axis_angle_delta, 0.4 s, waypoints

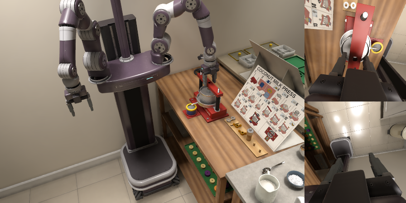R 282 -319 1098, 1 0 -100, -1 -100 0, 78. L 202 426 969, 2 2 -100, -2 -100 -2, 50. Base. Camera 1258 -222 1831, -75 20 -63, 33 94 -11

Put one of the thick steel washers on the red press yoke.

right position: -0.1 -0.1 0.0; rotation: -0.08 -0.99 0.06 0.1
left position: 6.4 1.3 4.7; rotation: -0.03 0.04 1.00 11.9
base: 0.0 0.0 0.0
